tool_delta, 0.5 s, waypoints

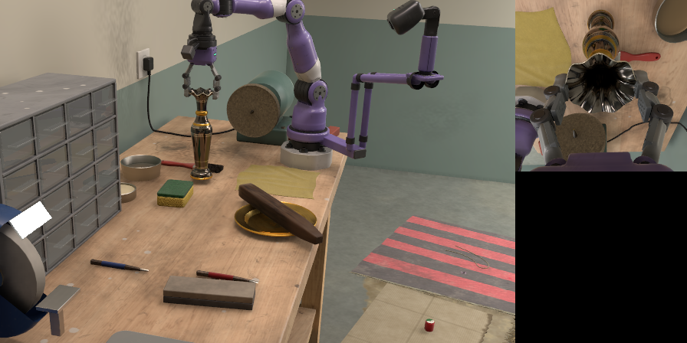R -124 327 1441, 0 100 0, -98 0 22, 59. Camera 555, 1 34 94, 100 -4 0

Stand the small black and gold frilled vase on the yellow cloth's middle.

R499498479500500500490
